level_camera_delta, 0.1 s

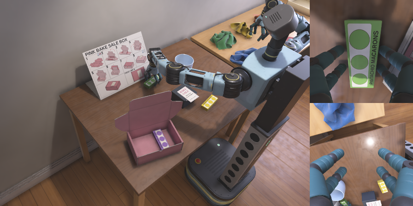R 711 788 1363, 0 100 0, 46 0 -89, 55, tips 18 -36 131, 19 36 131, -19 36 131, -19 -35 131. L 57 1072 1199, 0 100 0, -78 0 63, 55, tips 18 36 131, 19 -36 131, -19 -36 131, -19 36 131. Base. Camera 1093, 5 73 68, 100 -7 0

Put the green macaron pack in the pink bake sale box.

R500500500500500500501t500500500i500500500m500500500r500499499 L500500500500500500491t500495500i500505500m500505500r500495500 B500500500
